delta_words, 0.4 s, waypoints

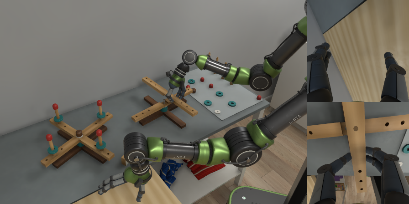R 118 911 1192, -2 100 4, 77 -1 63, 27, tips 0 -21 143, 12 23 147, -12 23 146. L -108 882 601, -52 85 -6, 84 53 9, 126, tips 0 75 145, 12 -74 147, -12 -74 147. Base. Camera 1033, 0 62 79, 100 -1 0

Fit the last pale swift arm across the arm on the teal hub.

R left 18 down 3 near 12 tipleft 1 close 15t500530486i500473489m500474490 L right 0 tipaway 0 B500500500
